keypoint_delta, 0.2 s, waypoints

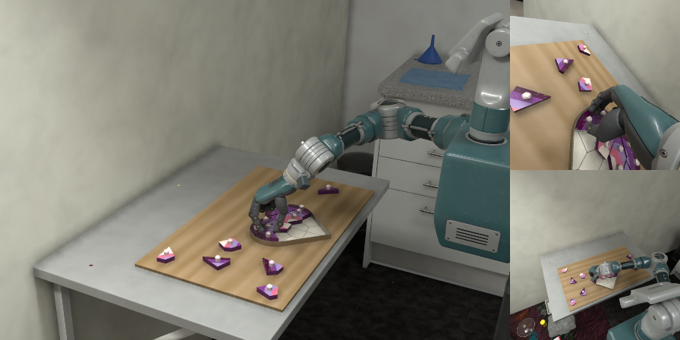R 50 795 1435, 0 100 0, -99 0 14, 22, tips 15 28 124, 24 64 125, 7 65 125, -10 40 61, -21 39 55. Base. Camera 849, 1 41 91, 100 -2 0

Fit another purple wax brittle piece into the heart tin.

R501491475494499498504499500t500502500i500498500m500498500r500500504l500500503 B500500500
